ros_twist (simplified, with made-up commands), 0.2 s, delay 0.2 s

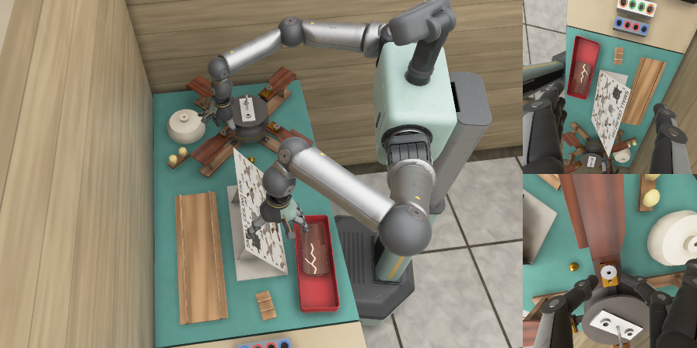R 649 -172 171, 6 -5 -100, 81 -59 8, 33, tips 0 -26 145, 23 102 130, 0 25 147, -23 103 129. L 408 383 441, 0 0 -100, 94 35 0, 126, tips 0 76 145, 23 -74 147, 0 -74 147, -23 -74 147. Base. Camera 393 962 1565, 5 -55 -83, -100 -9 0

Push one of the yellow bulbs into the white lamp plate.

right_twist: {linear: {x: -0.024, y: -0.034, z: 0.113}, angular: {x: 0.00, y: 0.01, z: 1.09}}
right_gripper: {position: 0.042}
right_thumb: {thumb_x: 0.000, thumb_y: 0.000, thumb_z: 0.000}
right_index: {index_x: 0.000, index_y: 0.000, index_z: 0.000}
right_middle: {middle_x: 0.000, middle_y: 0.000, middle_z: 0.000}
right_ring: {ring_x: 0.000, ring_y: 0.000, ring_z: 0.000}
left_twist: {linear: {x: 0.000, y: 0.000, z: 0.000}, angular: {x: 0.00, y: 0.00, z: 0.00}}
left_gripper: {position: 0.126}
left_thumb: {thumb_x: 0.000, thumb_y: 0.000, thumb_z: 0.000}
left_index: {index_x: 0.000, index_y: 0.000, index_z: 0.000}
left_middle: {middle_x: 0.000, middle_y: 0.000, middle_z: 0.000}
left_ring: {ring_x: 0.000, ring_y: 0.000, ring_z: 0.000}
cmd_vel: {linear: {x: 0.000, y: 0.000}, angular: {z: 0.00}}
